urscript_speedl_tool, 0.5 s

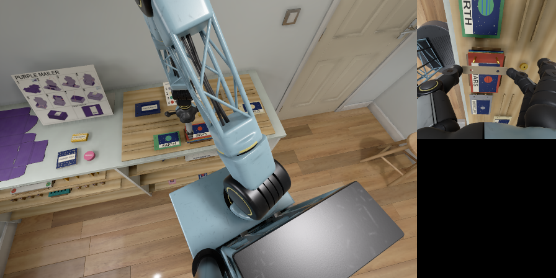R -108 834 546, 0 100 1, -19 -1 98, 97, tips 0 -65 176, 30 110 167, 0 56 178, -30 110 168. Camera 940, 0 87 49, 100 0 0

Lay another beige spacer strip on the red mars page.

speedl(in_tool([0.023, 0.004, 0.026, 0.00, 0.00, 0.00]), a=5)
rq_move(117)
set_thumb([0.000, 0.000, 0.000])
set_index([0.000, 0.000, 0.000])
set_middle([0.000, 0.000, 0.000])
set_ring([0.000, 0.000, 0.000])
